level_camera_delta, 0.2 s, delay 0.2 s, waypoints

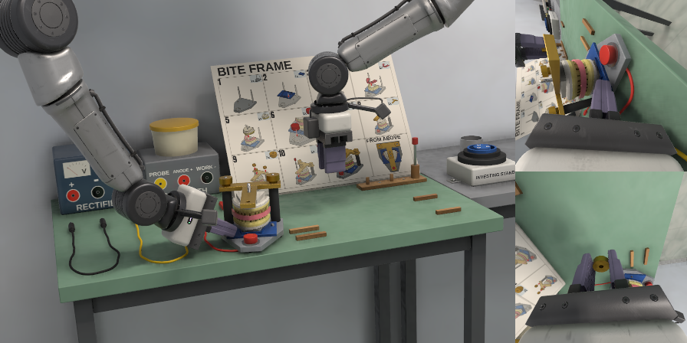R 116 387 1449, 1 100 0, 24 0 -97, 24. L -85 455 1312, 77 48 43, -41 88 -24, 0. Base. Camera 1337, -2 26 96, 100 6 0

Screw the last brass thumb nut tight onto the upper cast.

R420465443499418500491 L500503499499500501500 B500500500
